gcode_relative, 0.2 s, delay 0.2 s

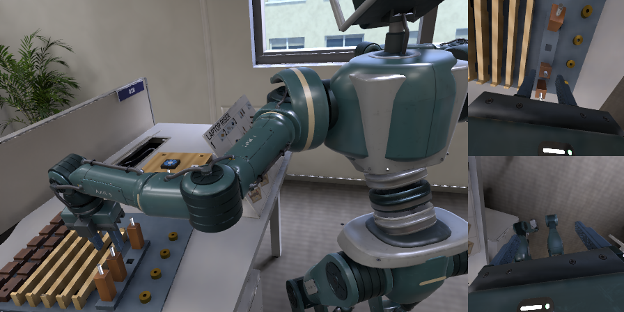R 327 -133 209, 0 0 -100, 0 -100 0, 110. L 42 664 128, 19 -7 -98, -37 -93 0, 40. Base. Camera -609 477 605, 89 -16 -43, -22 -97 -9

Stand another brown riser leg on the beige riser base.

T2 G91 G1 X0.0 Y0.0 Z-22.8
